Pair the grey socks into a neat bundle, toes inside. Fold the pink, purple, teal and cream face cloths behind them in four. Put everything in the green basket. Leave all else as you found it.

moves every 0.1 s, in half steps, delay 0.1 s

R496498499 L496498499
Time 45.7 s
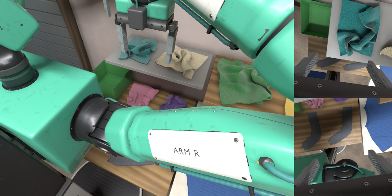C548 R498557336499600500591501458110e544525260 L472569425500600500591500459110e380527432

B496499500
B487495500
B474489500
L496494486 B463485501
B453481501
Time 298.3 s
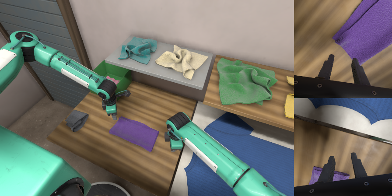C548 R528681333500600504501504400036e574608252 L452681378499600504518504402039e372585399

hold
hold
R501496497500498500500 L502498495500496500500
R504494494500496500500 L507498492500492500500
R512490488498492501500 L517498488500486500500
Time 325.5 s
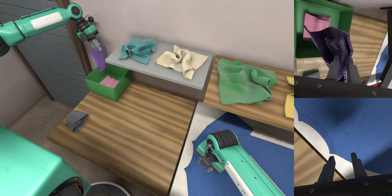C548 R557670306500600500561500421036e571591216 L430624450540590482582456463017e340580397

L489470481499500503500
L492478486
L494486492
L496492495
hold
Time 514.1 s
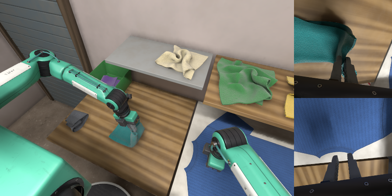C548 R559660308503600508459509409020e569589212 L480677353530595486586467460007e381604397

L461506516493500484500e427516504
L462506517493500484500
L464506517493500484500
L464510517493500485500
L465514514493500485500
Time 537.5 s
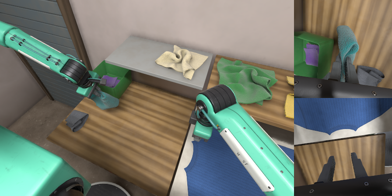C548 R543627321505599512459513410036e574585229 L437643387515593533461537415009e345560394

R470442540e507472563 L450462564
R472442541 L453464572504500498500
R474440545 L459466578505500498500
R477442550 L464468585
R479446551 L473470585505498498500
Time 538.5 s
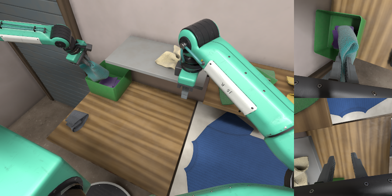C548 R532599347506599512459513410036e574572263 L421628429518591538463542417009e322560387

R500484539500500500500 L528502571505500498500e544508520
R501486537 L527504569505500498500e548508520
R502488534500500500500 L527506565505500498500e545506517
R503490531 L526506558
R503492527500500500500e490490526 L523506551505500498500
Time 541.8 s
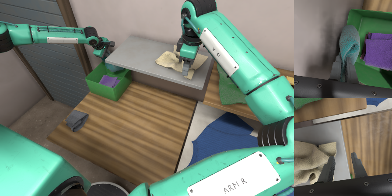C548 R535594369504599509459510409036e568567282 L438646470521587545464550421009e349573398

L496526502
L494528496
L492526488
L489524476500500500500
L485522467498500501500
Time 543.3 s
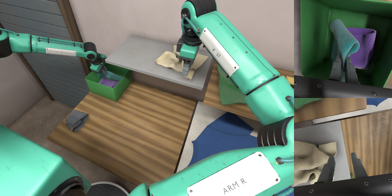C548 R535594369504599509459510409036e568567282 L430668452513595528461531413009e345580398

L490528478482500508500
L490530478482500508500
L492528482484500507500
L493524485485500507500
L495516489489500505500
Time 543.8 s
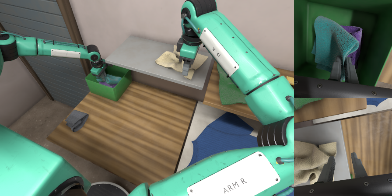C548 R535594369504599509459510409036e568567282 L428676447506599512459513410009e349585399

L497508493495500502500
hold
L498500496498500501500
hold
hold
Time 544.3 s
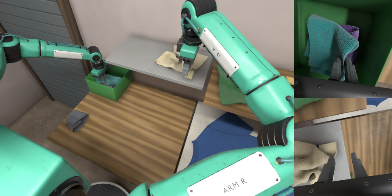C548 R535594369504599509459510409036e568567282 L427678445503600506459507409009e350587399

L497500497502500499500
L497500497504500498500
L496500495507500497500
L496500495511500495500
L497500493513500494500e486494498
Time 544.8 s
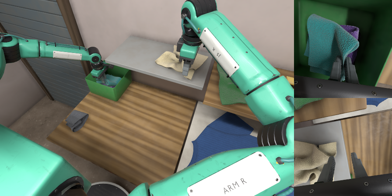C548 R535594369504599509459510409036e568567282 L427679445505599510459511409009e349586399

L495500494515500493500e486492498
L495502494516500493500e483494497
L496502495518500492500e483498497
L497498497518500492500
L498496496518500492500
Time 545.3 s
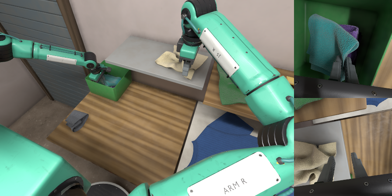C548 R535595369504599509459510409036e568567282 L426680444511596524460526412009e343584398

L499496498518500492500
L498498501518500492507
L500498500515500493500
L499496498511500495510
L497496499505498498506
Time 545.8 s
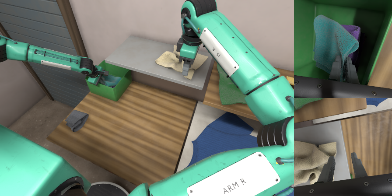C548 R535594369504599509459510409036e568567282 L426680444518590539462543418010e338584397

L499496498504500498504
L500496500502500499500
L500494500500500500513
hold
L500494500
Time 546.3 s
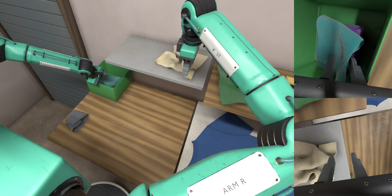C548 R535594369504599509459510409036e568567282 L426679444519589541463545419030e337584396

hold
hold
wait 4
L498492496
L497488493498500501503
L495478489496500502500
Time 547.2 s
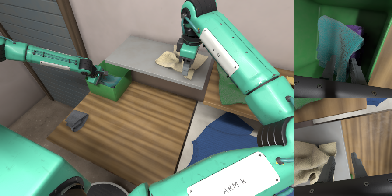C548 R535594369504599509459510409036e568567282 L426678444519589541463545419030e337584396

L494470487493500503504e502478499
L496462486489500505500
L500456489488500508500
L499454494486500508500
L501452497484500507500
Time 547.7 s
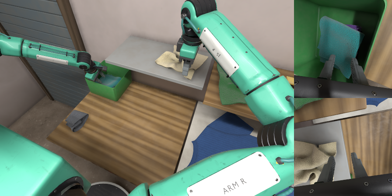C548 R535594369504599509459510409036e568567282 L425670442515593534462538416035e337578396

L502452499484500507500
L504452500485500507503e523478503
L504458500487500506500
L505464502489500505500
L503476503491500504500
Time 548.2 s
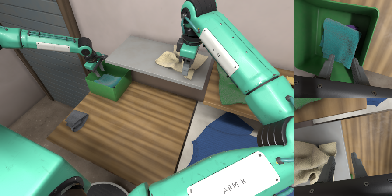C548 R535594369504599509459510409036e568567282 L426657442509597521460523411038e340572396

L502484504
L498492501498500501500
L499496498
hold
hold
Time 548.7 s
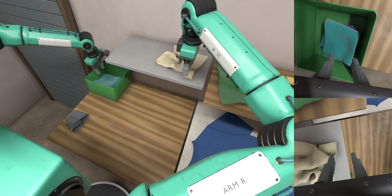C548 R535594369504599509459510409036e568567282 L427654443507598516459518410038e342571396

L498490496
L498478496
L497458493498500501500
R500498496502502499500 L495442489
R502498495 L496428486498500501500e497468493
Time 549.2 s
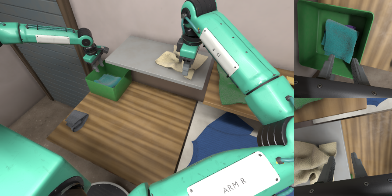C548 R535594369504599509459510409036e568567282 L427647442507599515459517410038e341570396

R504498494 L497416484496500502500e500462491
R506498495 L501410482496500502500e502460490
R506498495 L502410479496500502500e502464490
R507498492 L508404474e507462490
R510498489 L513400470498502501500e513460490
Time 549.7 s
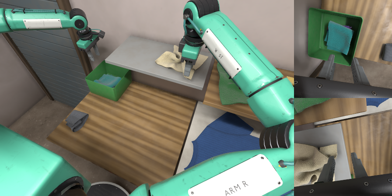C548 R537594369505599510458511410036e569567280 L427624438506599513459514410038e339559393

R514498487 L523402468498502501500e522460490
R515496489 L529414467498502501500e530464493
R517496488 L540432467498504501500e538470496
R517498488 L549448467e548474498
R517498488 L564458462498504501500e562478501
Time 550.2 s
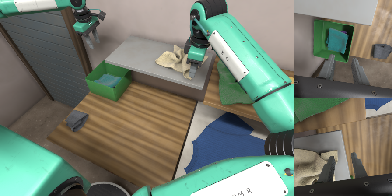C548 R541594366505599510458511410036e570568277 L436601429505599511457512411038e344548390

R518498485 L578462458498504501500e574480499
R519498485 L587470454498504501500e582482498
R518498485 L592476452498504501500e588486495
R514496487 L589486453500504500500e585492494
R513498490 L582496458500504500500e583498493
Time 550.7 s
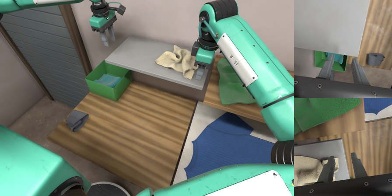C548 R546594363504599510458511410036e571569273 L459593418505599509454510412038e363542389

R513496490 L581498461499504498500e584502491
R510498489 L584498462499504498500e586504487
R508496490 L583498465500504500500e587508485
R508496490 L581498465502504499500e586510481
R507498492 L576500468502504499500e582512478
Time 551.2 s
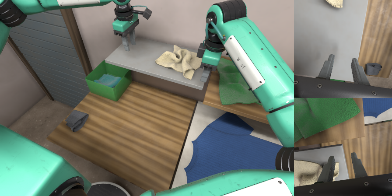C548 R550594360504599510458511410036e572569270 L483593408505599509450510414038e386541385

R506498493 L570498470e577512476
L562500476499502498500e571514477
R498496496 L554504478e563516478
R497496499 L548510480e558518478
R499498498 L545514482
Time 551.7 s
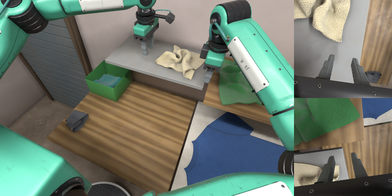C548 R552594359505599510458511410036e572570268 L501594401505600509449510415038e405544379

L537516485
L528516489
L517510494
L507504497
L499502498
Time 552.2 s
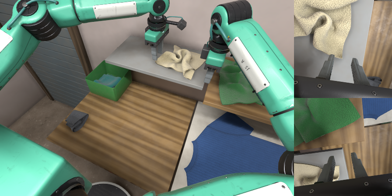C548 R553594359504599510458511410036e573570268 L510598398505599509449510415038e415548375

hold
hold
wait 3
R496496500 L495498498
hold
R496498500
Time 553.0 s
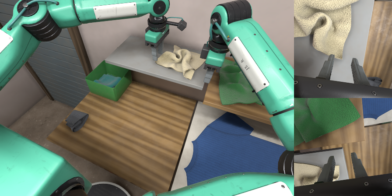C548 R552594359505599510458511410036e572570268 L510598398505599509449510415038e415549375

hold
hold
L497500499
L498502501
L500506500
L501508502
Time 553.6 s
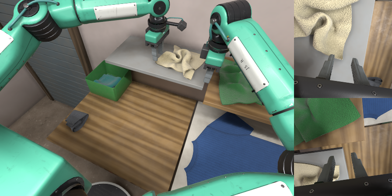C548 R552594359505599510458511410036e572570268 L511599399505599509449510415038e416549375

L503512503
L503514503
L502516504500498500500
L500516504
L499516503
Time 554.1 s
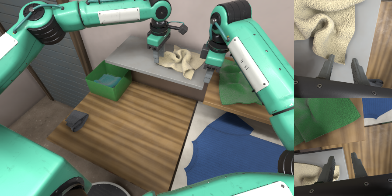C548 R552594359505599510458511410036e572570268 L512603400505599509449510414038e418552375

L498516501
L498514501
L497510499e507504497
L497508499
hold
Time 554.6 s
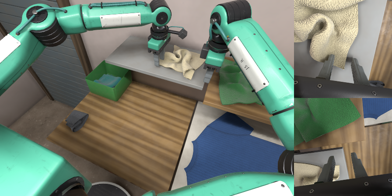C548 R552594359505599510458511410036e572570268 L513607401505599509449510414038e418554375

L495500498
hold
hold
hold
L497500499
L497502499
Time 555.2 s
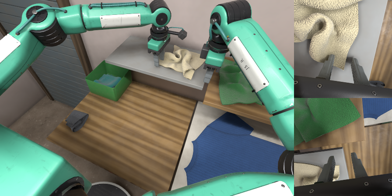C548 R552594359505599510458511410036e572570268 L513608401505599509449510414038e418553375

L497504499
L497504499
L495504498
L495504498
L497504499
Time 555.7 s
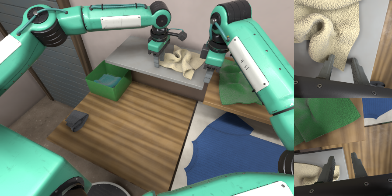C548 R552594359505599510458511410036e572570268 L513609401505599509449510414038e418554376

L497504499
L497506499
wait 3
L497504499
hold
L497504499502500499500
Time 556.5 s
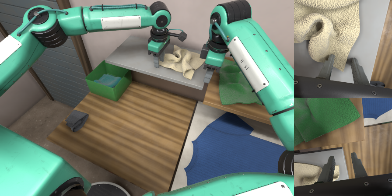C548 R552594359505599510458511410036e572570268 L513610401505600509449510414038e418555376

hold
hold
L497504499500500500494
hold
hold
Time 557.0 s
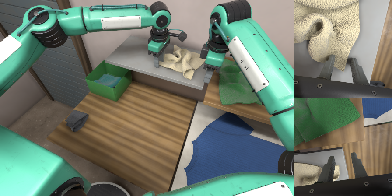C548 R552594359505599510458511410036e572570268 L513610401505599509449510414032e419555376

L497504499
L497504499501500497494
hold
L496504500500500500497
L496504500500500500490
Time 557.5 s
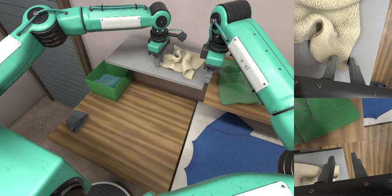C548 R552594359505599510458511410036e572570268 L513610401505599509449511414024e418555376

L498504501500500500495
L497504499
L497504499500500500494
hold
hold
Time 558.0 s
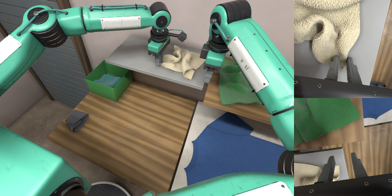C548 R552594359505599510458511410036e572570268 L513610401505599510449511414015e418555376

hold
L497504499500500500492
L497504499500500500492
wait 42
L497506497
hold
hold
L497504497
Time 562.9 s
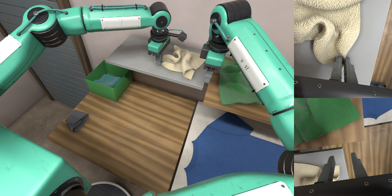C548 R552594359505599510458511410036e572570268 L513610401505599510450511414006e418555376

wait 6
L497506497498500501497
hold
hold
hold
hold
L497504497500500500497
hold
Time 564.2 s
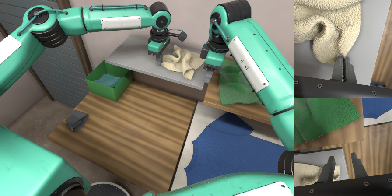C548 R552594359505599510458511410036e572570268 L513610401505599510450511414003e418555376

hold
R496498500 L495500498
L492494497498500501500
R492498501 L487482499
R488496503498498501500 L481474502498498501500
R485496505 L473476503499496498500
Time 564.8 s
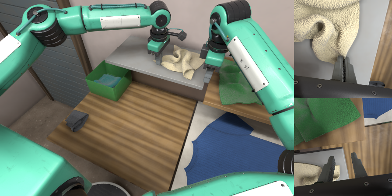C548 R552594360504599510458511410036e572570268 L512608401505599509450511414003e417554376

R481498506 L467484504499496498500
R474498512 L459490507500496500500
R470498516 L456494509498496501500
R468498517 L452496511498496501500e465492516
R468500517 L450496512500496500500e463488515
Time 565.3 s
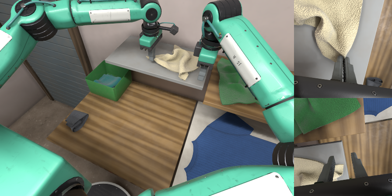C548 R547594362504600509459510409036e571569273 L504605403505599509453510412003e408551380

R467498515 L452496511500496500500
R469498514 L454496510500496500500
R470500516 L455498512500496500500
R472500515 L456498514
R472498515 L456498514500496500500e469496510
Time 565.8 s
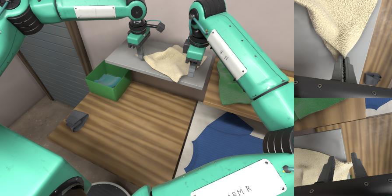C548 R539594367504600509459510409036e569568279 L491604406505599509456510411003e396548385

R472498515 L457498511
R475498512502500499500 L460498509
R478498510 L467498509498498501500
R485500507 L476498506
R491500504 L485498505501498502500
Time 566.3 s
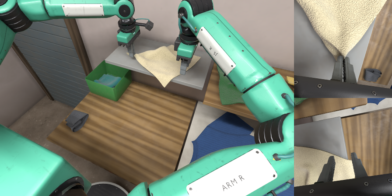C548 R533594371504599509459510409036e567567284 L481604410505600509458510410003e386547388

hold
hold
hold
hold
R493498503500502500500
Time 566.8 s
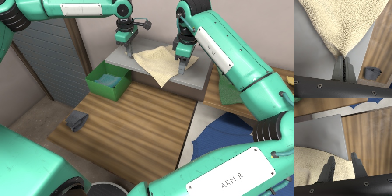C548 R532595372504599510459510409036e567567285 L479604411504600509459510410003e385547388

R486498508500504500500 L497500497499500498500
R479502516500508500500
R474504525498514501500 L496498500
R471506528498518501500
R471508528500518500500
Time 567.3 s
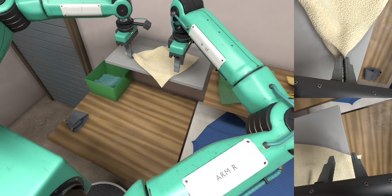C548 R528595376504600508451509413036e565567290 L479604411504600509458510410003e385547388

R477510526500518500500e482494532
R481512522500518500500
R486514517500514500500
R489518514500510500500
R491520513500508500500
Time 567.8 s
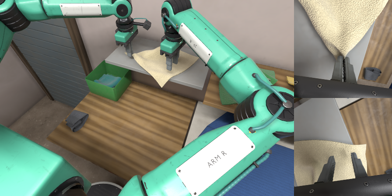C548 R523599383505600507439508422036e561566297 L479604411504600509458510410003e385547388

R493520510500508500500
R494518507500508500500
R495516504502506499500
R496512502
R497508499500502500500
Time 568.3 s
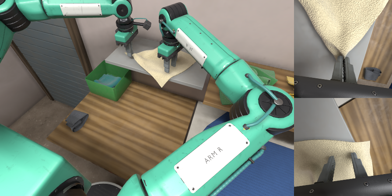C548 R522605386506600507433509426036e560568299 L479605411504600509458510410003e385547388

hold
hold
R497498499
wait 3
R497500499
hold
R497502499
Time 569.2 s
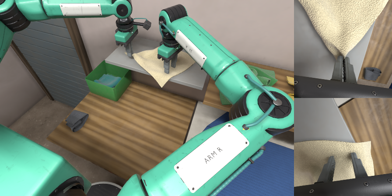C548 R522606386506600506433508426036e560569300 L479604411504600509458510410003e385547388

hold
R497500497
R497500497
R497502499
hold
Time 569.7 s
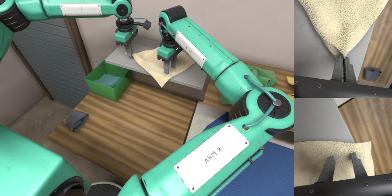C548 R522607386506600506433508426036e560569300 L479604411504600509458510410003e385547388

R499500498
R497500499
R497500499
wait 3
R497500499
hold
R497500499
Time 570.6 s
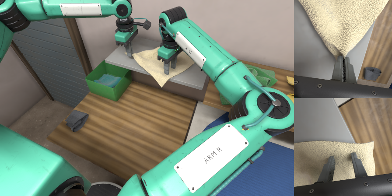C548 R522608386505600506433508426036e560570300 L479604411504600509458510410003e385547388

R498502501
R499502503501498497500
R500500504501496497500
R501500506500494500500
R504502509500490500500
R506500513502488499500
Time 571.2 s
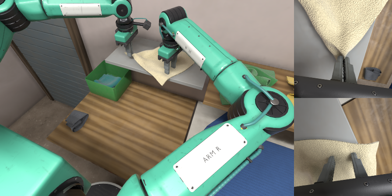C548 R522608387506600506436508424036e559570300 L479604411504600509458510410003e385547388

R505500515502488499500
R506500519500486500500
R508500523500486500500
R507500525502488499500
R508500527501488497500
